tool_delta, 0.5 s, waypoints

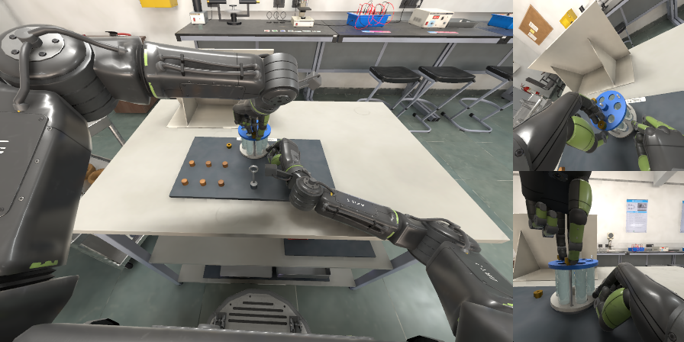R 42 400 451, -52 57 64, 35 -54 76, 0, tips 21 44 81, 17 51 125, 6 43 74, -10 41 66, -22 39 60. L -3 310 430, -3 100 7, 46 8 -89, 20, tips 15 -29 124, 23 -64 126, 6 -64 125, -10 -41 66, -22 -39 59. Base. Head 2 48. Camera 1275, 0 74 67, 100 0 0

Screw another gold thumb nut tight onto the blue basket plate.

R497497504501499501501t500500500i500501500m500500500r500499501l500500501 L501499505501494436490t500491500i500501500m500503500r500500500l501500501 B500500500
